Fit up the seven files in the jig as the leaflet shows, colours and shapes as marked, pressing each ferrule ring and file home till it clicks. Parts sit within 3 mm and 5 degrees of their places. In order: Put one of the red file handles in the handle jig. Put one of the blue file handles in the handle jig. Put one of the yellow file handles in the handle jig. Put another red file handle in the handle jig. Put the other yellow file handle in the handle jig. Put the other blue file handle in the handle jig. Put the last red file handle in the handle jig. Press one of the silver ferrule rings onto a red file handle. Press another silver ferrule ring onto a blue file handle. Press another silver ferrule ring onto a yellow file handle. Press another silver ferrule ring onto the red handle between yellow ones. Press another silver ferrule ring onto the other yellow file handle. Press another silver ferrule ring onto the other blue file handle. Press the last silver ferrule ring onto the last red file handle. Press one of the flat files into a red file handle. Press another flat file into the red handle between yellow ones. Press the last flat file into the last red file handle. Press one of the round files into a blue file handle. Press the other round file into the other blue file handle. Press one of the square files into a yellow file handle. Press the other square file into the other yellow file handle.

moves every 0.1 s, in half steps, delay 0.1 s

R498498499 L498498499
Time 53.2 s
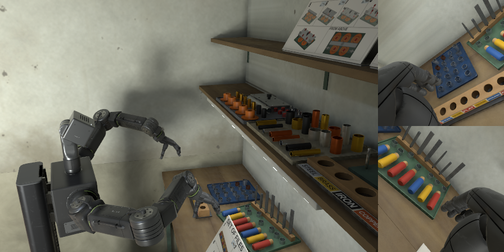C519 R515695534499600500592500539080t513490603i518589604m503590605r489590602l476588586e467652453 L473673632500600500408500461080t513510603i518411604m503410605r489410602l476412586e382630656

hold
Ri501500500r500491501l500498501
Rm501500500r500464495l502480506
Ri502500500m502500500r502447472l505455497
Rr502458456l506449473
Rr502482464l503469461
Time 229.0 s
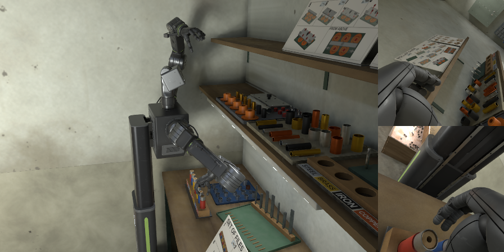C519 R515723621500600500403500523033t512516604i520562605m505562605r492534555l482533550e542662548 L508532631542580457462559571080t513510603i518411604m503410605r489410602l476412586e482561723

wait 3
Rt501502500i500498500m500498500
R498502500t501508500i500496500m500496500
R498504500t501509500i500496500m500496500
R498506500t500503500i500496500m500496500
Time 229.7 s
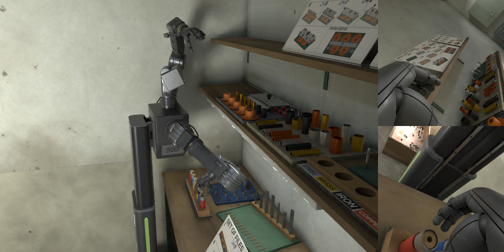C519 R515723621500600500403500523029t512518604i520560605m505560605r492534555l482532550e542662548 L508532631542580457462559571080t513510603i518411604m503410605r489410602l476412586e482561723

Rt500502500i500496500m500496500
R498506500t500502500i500496500m500496500
R498506500m500497500
R498510500t500503500
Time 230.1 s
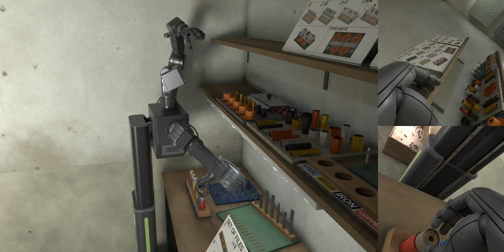C519 R515724621500600500403500523019t513523604i520555605m505555605r492534555l482532550e542663548 L508532631542580457462559571080t513510603i518411604m503410605r489410602l476412586e482561723

R498512502t501517495i499492498m500492497r500500498l500501498
R498514502t500501500i500499500m500499500r499500500l500501500
R498516500t500503499i499498499m500499500r500500499l500500499
R498522500t500495502i500501501m500504502r500500501l500500501
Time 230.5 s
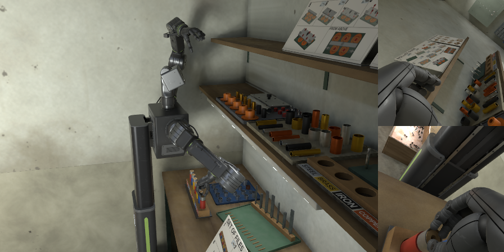C519 R515725621500600500403500523009t513529603i520552605m505550603r492534554l482533549e542663548 L508532631542580457462559571080t513510603i518411604m503410605r489410602l476412586e482561723

R500524500
R500526500t501500500i500501500m500502501
R500526500t501507498i499497498m500499500r500501498l500500498
Rt501499501i499500500m500502502r500500497l501500498
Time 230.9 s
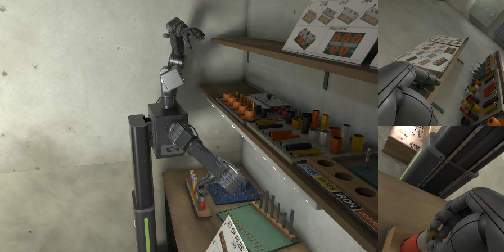C519 R515726621500600500403500523010t512529603i520553605m505550603r492534555l482533550e542663548 L508532631542580457462559571080t513510603i518411604m503410605r489410602l476412586e482561723

Rt501504500i499498500m500500502
Rt502513497i499494499m500496500r500500498l500500498
Rt503522491i499489496m500492497r500500498l500500498
Rr500500498
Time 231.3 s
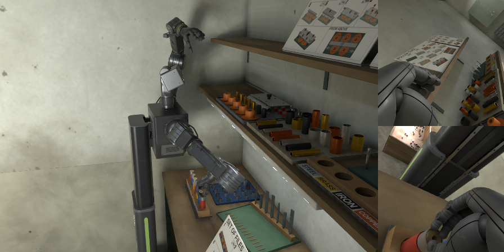C519 R515726621501600500403501523010t512528603i520552605m505549603r492534552l482533547e542664548 L507532631542580457462559571080t513510603i518411604m503410605r489410602l476412586e482561723

R500508500500504502500t503519493i498490497m500495499
R498478500502514502500t501506498i498496499m500507502r500500501l500500501
R502458500502524504500t501492502i499504501m500515505r500499502
R506450502502536504500t501486502i500506500m500516504r500500502
